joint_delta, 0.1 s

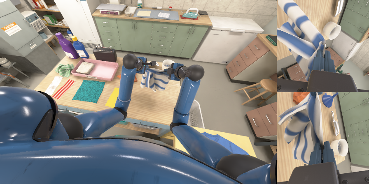R joints -7 22 128 22 -104 -79, 576 -74 340, 61 44 -66, 73 0 68, 7. L joints -14 25 126 8 -106 102, 586 62 339, 65 -30 -70, 73 0 68, 4. Torso joints 787. Base. Camera 98 15 798, 52 11 -85, 21 -98 0

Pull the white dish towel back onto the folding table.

R490495509493498506499 L506493513505495498496 B500500500
